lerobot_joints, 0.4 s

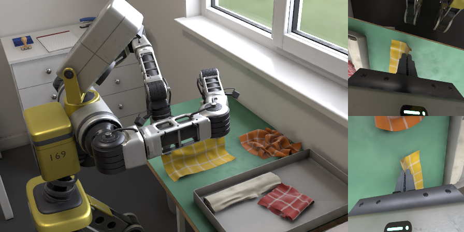R joints 92 6 -92 72 -93 102 66, 482 -27 77, 0 -24 -97, -1 -97 24, 2. L joints 110 18 -107 125 97 -57 103, 286 -26 77, 0 -24 -97, 1 97 -24, 2. Torso joints 301. Base. Camera -156 -1078 875, 36 79 -50, 90 -44 -5
{"right_j1.pos": 91.9, "right_j2.pos": 5.6, "right_j3.pos": -92.0, "right_j4.pos": 71.8, "right_j5.pos": -93.2, "right_j6.pos": 101.9, "right_j7.pos": 66.1, "right_grip.pos": 2, "left_j1.pos": 110.2, "left_j2.pos": 18.1, "left_j3.pos": -106.8, "left_j4.pos": 124.7, "left_j5.pos": 97.0, "left_j6.pos": -57.2, "left_j7.pos": 103.0, "left_grip.pos": 2, "t1.pos": 301.2, "forward.pos": 0.0, "left.pos": 0.0, "turn_left.pos": 0.0}

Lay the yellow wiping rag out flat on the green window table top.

{"right_j1.pos": 90.1, "right_j2.pos": -4.2, "right_j3.pos": -96.1, "right_j4.pos": 61.8, "right_j5.pos": -95.6, "right_j6.pos": 103.2, "right_j7.pos": 65.5, "right_grip.pos": 0, "left_j1.pos": 105.9, "left_j2.pos": 27.6, "left_j3.pos": -111.3, "left_j4.pos": 130.4, "left_j5.pos": 88.1, "left_j6.pos": -50.6, "left_j7.pos": 101.3, "left_grip.pos": 0, "t1.pos": 301.2, "forward.pos": -0.1, "left.pos": 0.0, "turn_left.pos": 0.0}
